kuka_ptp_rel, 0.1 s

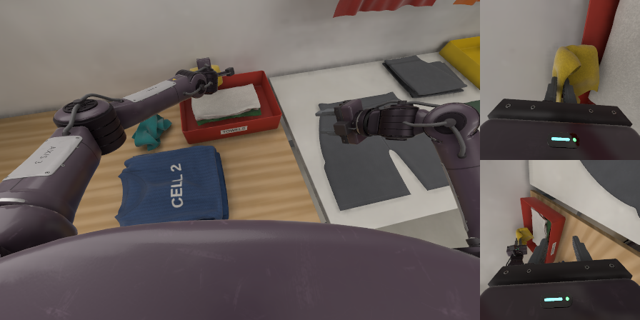R joints -2 50 9 117 -68 -19 -27, 507 -264 200, 58 41 -71, -58 -41 -71, 50. L joints 69 16 -90 49 -10 -44 11, 813 145 154, 86 19 -47, -46 -10 -88, 11. Torso joints 805. Base. Head 0 62. Camera 121 -2 676, 47 0 -89, 0 -100 0

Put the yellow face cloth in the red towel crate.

L: PTP_REL {A1 -0.29, A2 0.12, A3 0.31, A4 0.35, A5 -0.65, A6 -0.24, A7 0.04}
L: GRIP(5.8)
